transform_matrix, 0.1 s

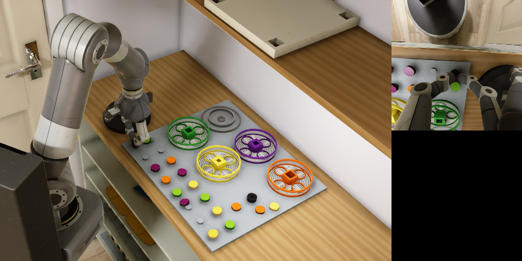R 456 -19 51, 0 0 -100, 51 86 0, 6, tips 0 -17 176, 30 118 162, 0 12 178, -30 120 161. Base. Camera -702 -698 1283, 69 28 -67, 41 -91 4
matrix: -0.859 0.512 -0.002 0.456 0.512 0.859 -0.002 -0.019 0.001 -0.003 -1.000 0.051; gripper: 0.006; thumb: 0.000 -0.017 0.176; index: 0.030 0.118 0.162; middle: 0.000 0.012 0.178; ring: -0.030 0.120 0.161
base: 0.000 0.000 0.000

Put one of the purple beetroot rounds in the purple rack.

matrix: -0.858 0.513 -0.002 0.464 0.513 0.858 -0.001 -0.038 0.001 -0.002 -1.000 0.075; gripper: 0.000; thumb: 0.000 -0.013 0.175; index: 0.030 0.111 0.167; middle: 0.000 0.008 0.176; ring: -0.030 0.115 0.164
